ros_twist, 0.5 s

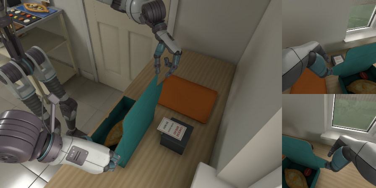R 735 -293 263, -2 46 -89, 100 -2 -3, 11, tips 21 36 153, 23 80 155, 9 54 93. L 747 125 270, 0 -45 -89, -100 2 -1, 12, tips 21 -35 153, 23 -80 155, 9 -54 93. Base. Camera 919 -467 783, -28 61 -74, 89 45 3

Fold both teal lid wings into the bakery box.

right_twist: {linear: {x: 0.011, y: 0.033, z: -0.061}, angular: {x: 0.00, y: 0.00, z: 0.00}}
right_gripper: {position: 0.007}
right_thumb: {thumb_x: 0.000, thumb_y: 0.009, thumb_z: -0.001}
right_index: {index_x: 0.000, index_y: -0.006, index_z: 0.000}
right_middle: {middle_x: 0.000, middle_y: 0.000, middle_z: 0.000}
left_twist: {linear: {x: 0.010, y: -0.031, z: -0.074}, angular: {x: 0.00, y: 0.00, z: -0.02}}
left_gripper: {position: 0.008}
left_thumb: {thumb_x: 0.000, thumb_y: -0.009, thumb_z: 0.000}
left_index: {index_x: 0.000, index_y: 0.006, index_z: 0.001}
left_middle: {middle_x: 0.000, middle_y: 0.000, middle_z: 0.000}
cmd_vel: {linear: {x: 0.000, y: 0.000}, angular: {z: 0.000}}
